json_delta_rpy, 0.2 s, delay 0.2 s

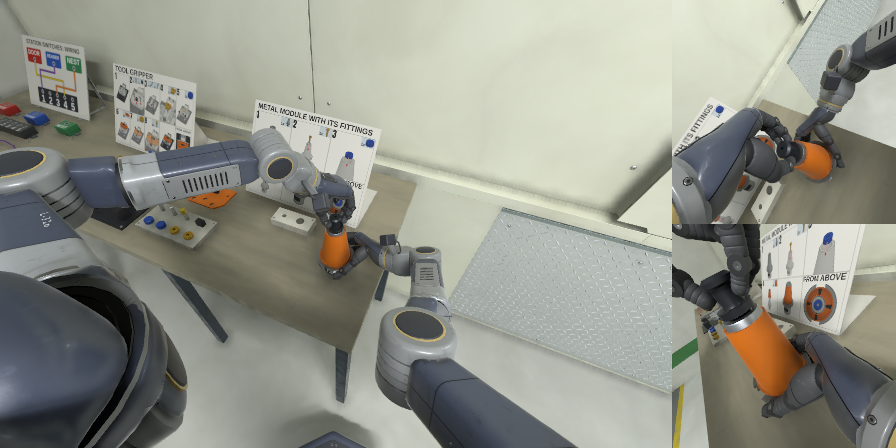R 521 207 64, -43 73 -53, 87 50 -1, 87, tips 16 -6 125, 23 99 124, 5 93 125, -12 91 122, -28 93 108. L 521 207 209, 0 1 -100, -84 55 1, 21, tips 15 -29 123, 23 -65 125, 6 -65 125, -10 -43 56, -22 -42 51. Base. Head 23 48. Camera 106 32 698, 62 26 -74, 39 -92 0

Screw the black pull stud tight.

{"right": {"grip": 0.75}, "left": {"position": {"x": -0.1, "y": -0.5, "z": 0.5}, "rotation": {"roll": 0.0, "pitch": 0.1, "yaw": 18.0}, "grip": 0.21}}
